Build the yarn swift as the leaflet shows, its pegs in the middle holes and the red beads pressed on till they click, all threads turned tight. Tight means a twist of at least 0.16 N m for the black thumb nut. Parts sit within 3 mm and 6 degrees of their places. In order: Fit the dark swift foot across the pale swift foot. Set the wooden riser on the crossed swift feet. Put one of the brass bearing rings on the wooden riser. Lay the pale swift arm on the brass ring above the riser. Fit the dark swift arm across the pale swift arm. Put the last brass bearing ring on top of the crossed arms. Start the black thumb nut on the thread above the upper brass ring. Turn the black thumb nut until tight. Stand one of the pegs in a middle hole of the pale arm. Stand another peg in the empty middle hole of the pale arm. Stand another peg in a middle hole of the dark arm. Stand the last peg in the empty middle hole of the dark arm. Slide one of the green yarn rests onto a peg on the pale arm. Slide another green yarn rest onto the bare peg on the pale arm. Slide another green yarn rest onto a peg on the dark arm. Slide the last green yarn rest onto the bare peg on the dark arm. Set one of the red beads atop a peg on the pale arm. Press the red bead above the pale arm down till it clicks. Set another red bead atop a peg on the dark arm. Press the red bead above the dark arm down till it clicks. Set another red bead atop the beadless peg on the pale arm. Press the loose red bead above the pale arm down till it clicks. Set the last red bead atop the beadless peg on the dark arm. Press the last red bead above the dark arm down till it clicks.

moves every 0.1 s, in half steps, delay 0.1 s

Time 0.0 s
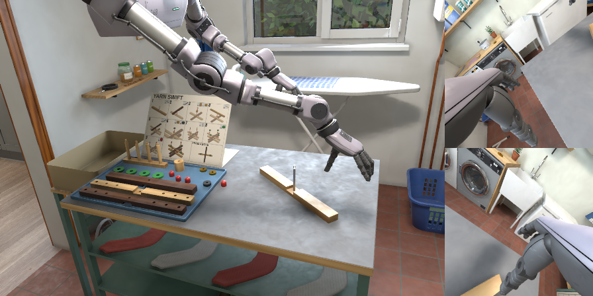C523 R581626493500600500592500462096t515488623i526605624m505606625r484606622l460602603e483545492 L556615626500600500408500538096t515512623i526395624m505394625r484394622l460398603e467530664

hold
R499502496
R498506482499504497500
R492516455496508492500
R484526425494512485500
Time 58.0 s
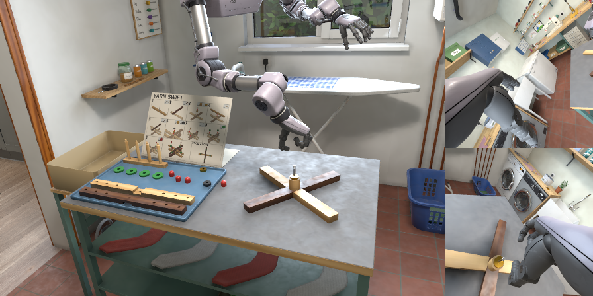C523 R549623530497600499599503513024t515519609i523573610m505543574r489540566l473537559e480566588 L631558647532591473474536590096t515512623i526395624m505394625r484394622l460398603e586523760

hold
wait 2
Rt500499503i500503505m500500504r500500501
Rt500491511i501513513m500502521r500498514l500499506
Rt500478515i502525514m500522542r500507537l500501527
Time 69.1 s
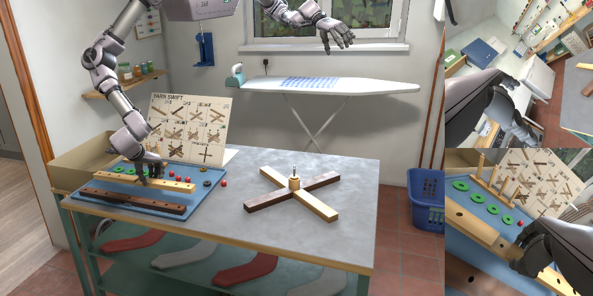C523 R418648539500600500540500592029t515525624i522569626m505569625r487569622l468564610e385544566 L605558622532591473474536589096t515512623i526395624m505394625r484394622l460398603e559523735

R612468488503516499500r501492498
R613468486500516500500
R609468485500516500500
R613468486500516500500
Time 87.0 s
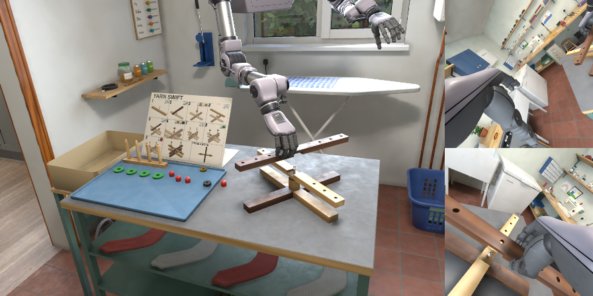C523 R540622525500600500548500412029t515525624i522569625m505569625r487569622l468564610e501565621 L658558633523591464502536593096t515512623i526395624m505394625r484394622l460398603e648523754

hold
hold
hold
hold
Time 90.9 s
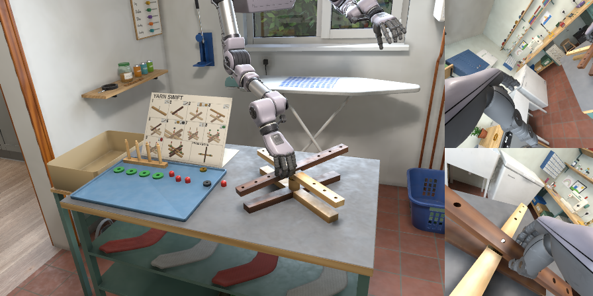C523 R540640526503600502546500411029t516524624i522569625m505569625r487568621l468564610e505563618 L659558633522591464503536593096t515512623i526395624m505394625r484394622l460398603e651523754

hold
hold
R500498500
R500492500
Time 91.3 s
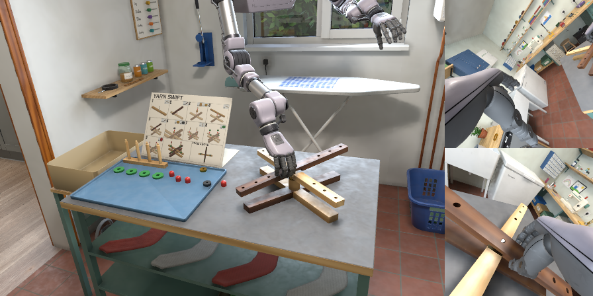C523 R540640526503600502546500411029t515524624i522569625m505569625r487569621l468564610e505563618 L659558633522591464503536593096t515512623i526395624m505394625r484394622l460398603e651523754

R500488500
R500488500
R501490498
hold
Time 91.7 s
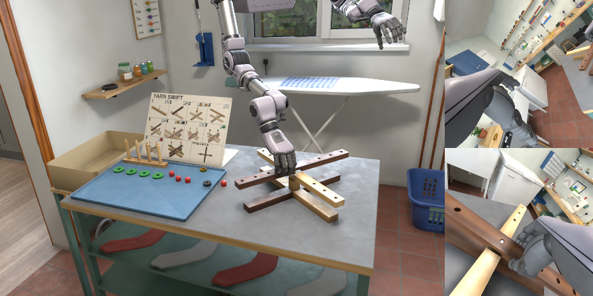C523 R539638526502600502546500411029t516524624i522569625m505569625r487568621l468564610e505564619 L659558633522591464503536593096t515512623i526395624m505394625r484394622l460398603e651523754

hold
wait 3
R500498500501498498500
hold
R501500498500498500500
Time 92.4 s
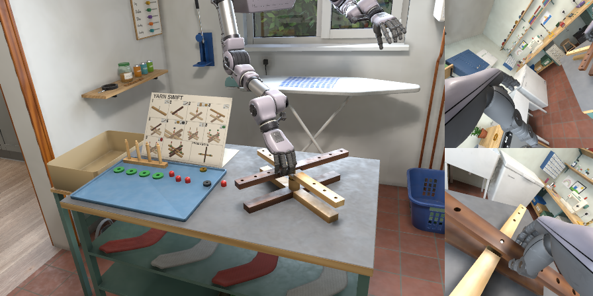C523 R539638526503600502547500412029t516524624i522569625m505569625r487568621l468564610e504564619 L659558633522591464503536593096t515512623i526395624m505394625r484394622l460398603e651523754

R501504498500498500500
R501506498
R498510499
R500514500
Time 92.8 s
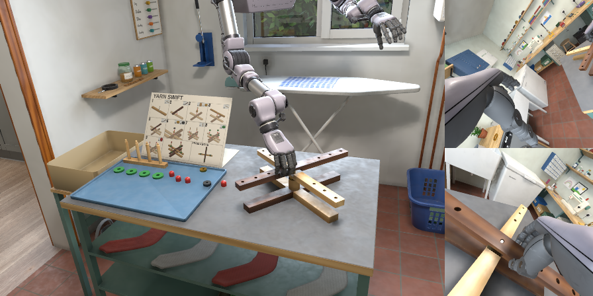C523 R539639526503600502548500412029t516524624i522569625m505569625r487568621l468564610e505563618 L659558633522591464503536593096t515512623i526395624m505394625r484394622l460398603e651523754

R500510500
hold
hold
R499498502
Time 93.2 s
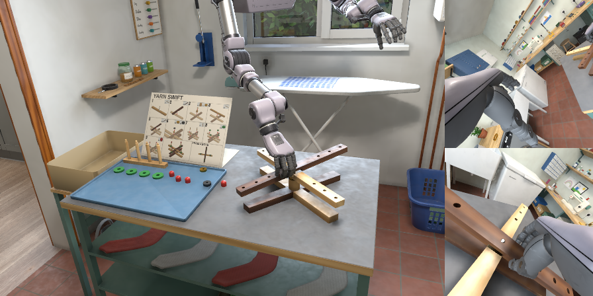C523 R540640526503600502548500412029t516524624i522569625m505569625r487568621l468564610e505563618 L659558633522591464503536593096t515512623i526395624m505394625r484394622l460398603e651523754

R499492502
R500490500
R500488500
R501490498t505549474m500485494r500494499
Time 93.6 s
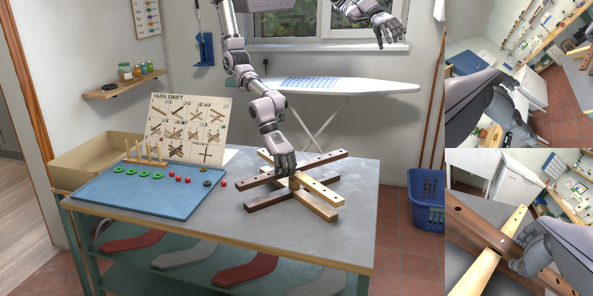C523 R539639526503600502548500412029t516525624i522569625m505569625r487568621l468564610e504563618 L659558633522591464503536593096t515512623i526395624m505394625r484394622l460398603e651523754

hold
hold
hold
R500498500
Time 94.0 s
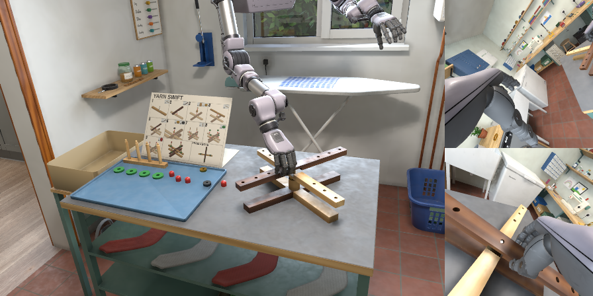C523 R539638526503600502548500412029t515525624i522569625m505569625r487569622l468564610e504563619 L659558633522591464503536593096t515512623i526395624m505394625r484394622l460398603e651523754

hold
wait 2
R501500498499500502500
R501504498
R501506498
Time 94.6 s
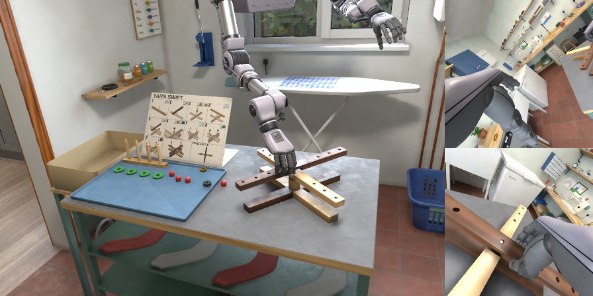C523 R539638526502600502548500412029t515525624i522569625m505569625r487569622l468564610e505563619 L659558633522591464503536593096t515512623i526395624m505394625r484394622l460398603e651523754

R501510498
R501514498
hold
hold
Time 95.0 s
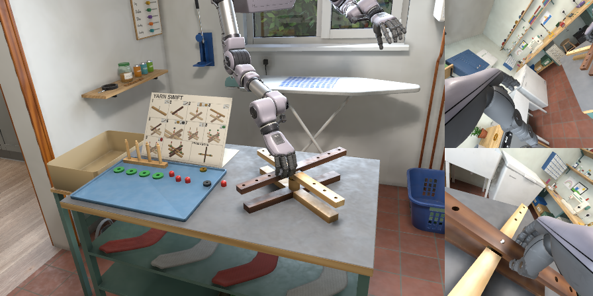C523 R540640525502600501548500412029t514525624i522569625m505569625r487569622l468564610e506563618 L659558633522591464503536593096t515512623i526395624m505394625r484394622l460398603e651523754

hold
R498502499
R498504499
R498506499500504500500
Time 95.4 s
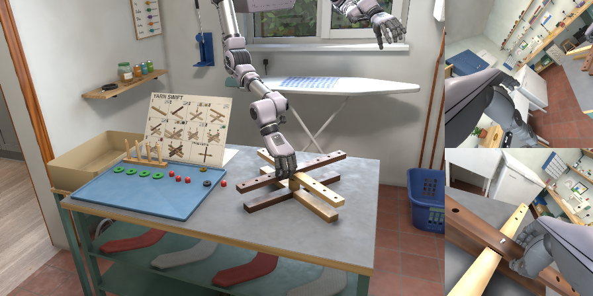C523 R540641525502600501548500412029t514525624i522569625m505569625r487569622l468564610e506563617 L659558633522591464503536593096t515512623i526395624m505394625r484394622l460398603e651523754

R498504499500506500500
R500502500500502500500
R502504501500498500500
hold
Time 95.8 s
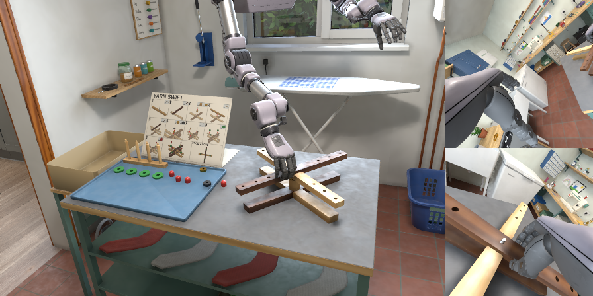C523 R540642525502600501546500411029t514525624i522569625m505569625r487569622l468564610e506563617 L659558633522591464503536593096t515512623i526395624m505394625r484394622l460398603e651523754

R499506502500502500500
R499508502t508549474m500484494r500492498
R500510500500500500500
R501506498
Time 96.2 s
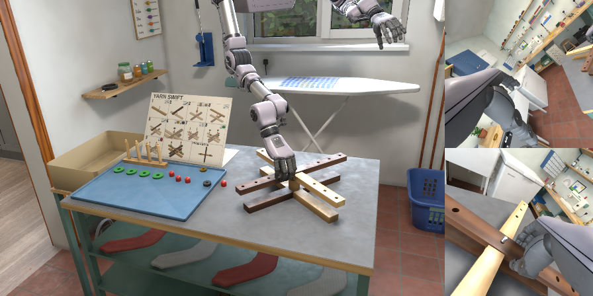C523 R539643526502600501546500411029t514525624i522569625m505569625r487569622l468564610e506563617 L659558633522591464503536593096t515512623i526395624m505394625r484394622l460398603e651523754

hold
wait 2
R500500500t503528491i499485496m500492497r500496499
Rt500501500i500499500m500499500r500499500
Rt500499500i500501500m500501500r500501500l500501500
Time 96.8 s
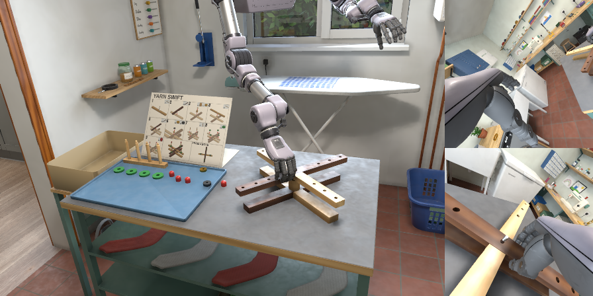C523 R540644525501600501546500411030t515524624i522569625m505569625r487569622l468564610e507562616 L659558633522591464503536593096t515512623i526395624m505394625r484394622l460398603e651523754

R500502500
Ri500501500m500501500r500502500l500502500
Rt500500499i500501500m500501500l500502500
Rt500496500i500505500m500505500r500505500l499505500
Rt500492500i501508500m500508500r499507500l498511500
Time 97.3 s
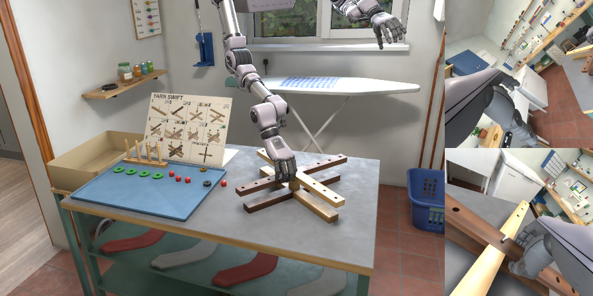C523 R540644525502600501546500411035t515521624i523571625m505571626r487571622l468566610e507562616 L659558633522591464503536593096t515512623i526395624m505394625r484394622l460398603e651523754

Ri501508500m500508500r499507500l498512500
Rt500496501i500504500m500503500r500504500
Rt500500501i500501500
Rt500501500i500499500
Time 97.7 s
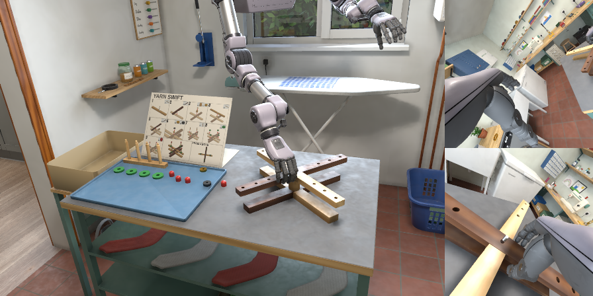C523 R540644525502600501546500411051t515514624i523580625m505579626r486579622l465579610e507562616 L659558633522591464503536593096t515512623i526395624m505394625r484394622l460398603e651523754

R500494500
R500482500i500499500
R500474500
R500470500
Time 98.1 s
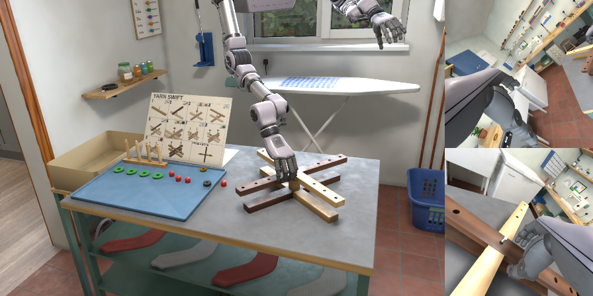C523 R540642525502600501546500411049t515515624i523579625m505579626r486579622l465579610e506563617 L659558633522591464503536593096t515512623i526395624m505394625r484394622l460398603e651523754

R500476500
hold
hold
hold
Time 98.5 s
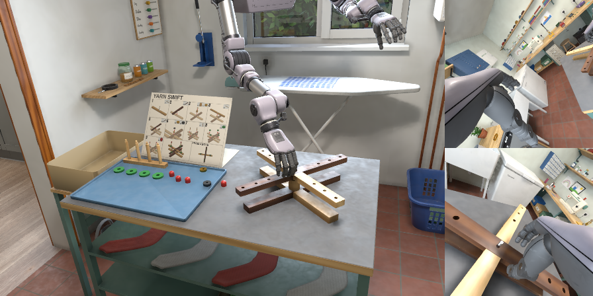C523 R540638525502600501546500411049t515515624i523579625m505579626r486579622l465579610e505564619 L659558633522591464503536593096t515512623i526395624m505394625r484394622l460398603e651523754

Ri500501500m500499499
Rt500494501i501508501m500489495r501494498l500498500
Rt500484501i502517501m500474480r502477487l503483497
Rt500477499i502522499m500469462r502465468l507464482
Rt500480498i501517498m500480459r502470456l507463461
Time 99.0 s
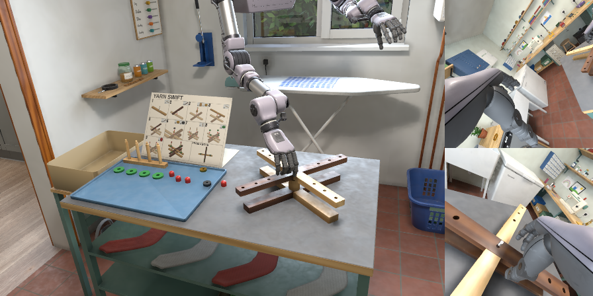C523 R540638525502600501546500411056t515504625i525592627m505557611r488561613l468566608e505563619 L659558633522591464503536593096t515512623i526395624m505394625r484394622l460398603e651523754

Rm500492473r500487461l503480457
Rm500498491
Rm500500496r500500492l500500491
Rr500500498l500500496
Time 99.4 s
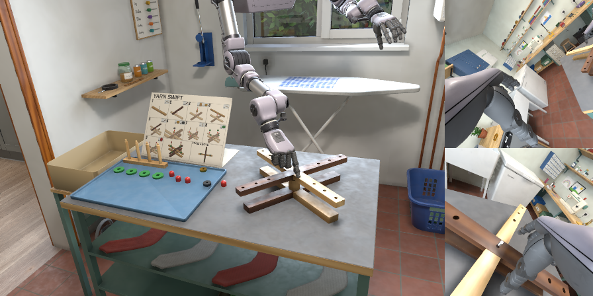C523 R540638525502600501546500411071t515488623i526605625m505543577r489540569l473538563e505563619 L659558633522591464503536593096t515512623i526395624m505394625r484394622l460398603e651523754

R489500509500496500500t500507501i499497501r500500499
R469500521500492500500t500511501i499493501
R444502540500486500500t500513501i499491501
R424502556500482500500t500511497i499490500
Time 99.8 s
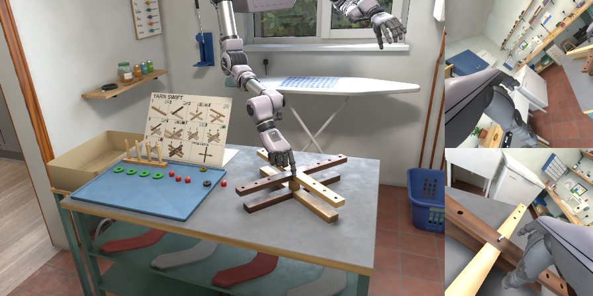C523 R536638528501600501550500413059t515497624i525599626m505544575r489540566l473538559e502565621 L659558633522591464503536593096t515512623i526395624m505394625r484394622l460398603e651523754

R411500567500478500500t500511492i499491498
R406500569500476500500t500510487i499490493
R406504569500476500500t500510487i499490489
R409510568500476500500t500509492i499491487
